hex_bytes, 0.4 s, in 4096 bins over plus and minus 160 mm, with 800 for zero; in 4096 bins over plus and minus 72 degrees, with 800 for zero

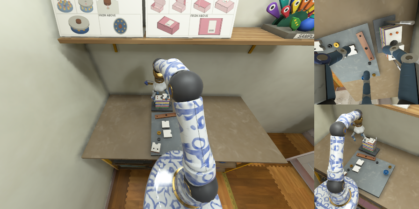R 18 541 543, 2 100 0, 70 -2 71, 82, tips 0 -49 146, 43 24 146, -42 24 147. Base. Camera 776, 0 75 66, 100 0 0

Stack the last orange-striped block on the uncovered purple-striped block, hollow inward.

6503F99F082C81A67B6BD800800800800800800800800800800800800
